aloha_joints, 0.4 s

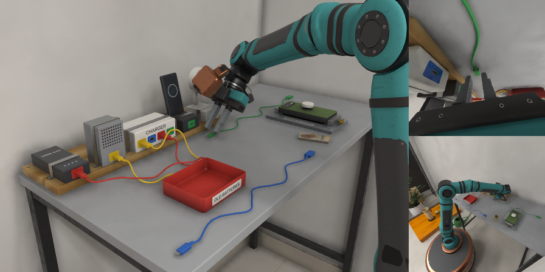R joints 38 12 98 34 86 -131, 654 -301 29, 18 57 -80, -98 12 -14, 22. Camera 131 576 431, 49 -78 -39, -85 -53 0
[0.660, 0.203, 1.710, 0.599, 1.493, -2.287, 0.20]

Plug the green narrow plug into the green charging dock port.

[0.661, 0.208, 1.725, 0.599, 1.476, -2.300, 0.20]
